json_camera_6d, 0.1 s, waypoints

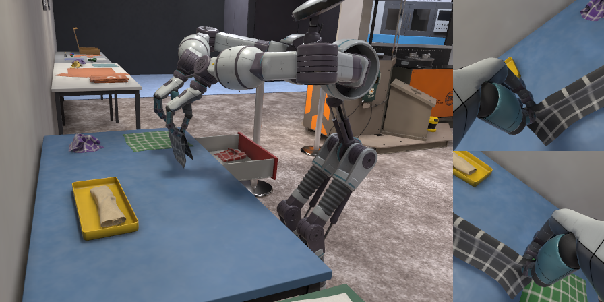R -250 -145 1654, 2 93 37, -93 15 -34, 0, tips 21 51 151, 28 69 154, 5 64 152. L -172 -74 1460, 4 94 34, 93 -16 34, 0, tips 24 -54 151, 31 -72 155, 6 -67 153. Base. Camera 1433, 4 -94 -33
{"right": {"position": [-0.250, -0.145, 1.654], "rotation": [0.369, 0.332, -0.868, -0.929, 0.153, -0.337], "gripper": 0.000, "thumb": [0.021, 0.051, 0.151], "index": [0.028, 0.069, 0.154], "middle": [0.005, 0.064, 0.152]}, "left": {"position": [-0.172, -0.074, 1.460], "rotation": [-0.369, -0.307, 0.877, 0.929, -0.157, 0.335], "gripper": 0.000, "thumb": [0.024, -0.054, 0.151], "index": [0.031, -0.072, 0.155], "middle": [0.006, -0.067, 0.153]}, "base": [0.000, 0.000, 0.000]}

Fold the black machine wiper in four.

{"right": {"position": [-0.259, -0.136, 1.653], "rotation": [0.368, 0.329, -0.870, -0.930, 0.146, -0.338], "gripper": 0.000, "thumb": [0.025, 0.077, 0.140], "index": [0.029, 0.049, 0.146], "middle": [0.006, 0.058, 0.149]}, "left": {"position": [-0.181, -0.065, 1.459], "rotation": [-0.370, -0.306, 0.877, 0.929, -0.149, 0.339], "gripper": 0.000, "thumb": [0.025, -0.077, 0.140], "index": [0.029, -0.052, 0.146], "middle": [0.006, -0.062, 0.150]}, "base": [0.000, 0.000, 0.000]}
